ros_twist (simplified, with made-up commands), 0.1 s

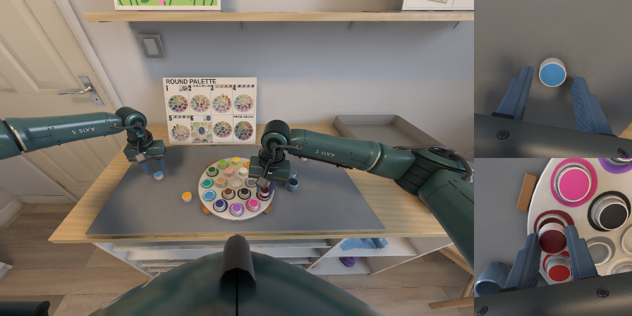R 417 -90 880, -1 1 -100, 17 99 0, 28. L 507 300 872, -1 1 -100, -17 98 1, 42. Base. Head 0 43. Camera 112 0 1306, 73 0 -68, 0 -100 0

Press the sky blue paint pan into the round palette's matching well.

right_twist: {linear: {x: 0.000, y: -0.002, z: -0.045}, angular: {x: 0.00, y: 0.00, z: 0.00}}
right_gripper: {position: 0.001}
left_twist: {linear: {x: -0.002, y: -0.004, z: -0.045}, angular: {x: 0.00, y: 0.00, z: 0.00}}
left_gripper: {position: 0.042}
cmd_vel: {linear: {x: 0.000, y: 0.000}, angular: {z: 0.00}}
head: {pan: 0.00, tilt: 0.00}
